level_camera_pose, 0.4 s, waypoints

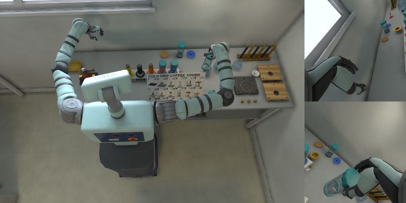R 379 1073 800, 1 100 -1, 10 1 100, 53, tips 13 6 105, 18 72 105, 3 72 105. L -379 1059 949, 0 100 0, -53 0 -85, 40, tips 13 -13 105, 18 -66 105, 4 -65 105. Base. Camera 1419, -1 92 40, 100 1 0
R595768450501600499510501600053t500500500i500500500m500500500 L405765487500600500447500415040t500500500i500500500m500500500 B500500500

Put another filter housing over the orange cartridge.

R559764461500600500471500596038t501516498i500491499m500494499 Li500500501
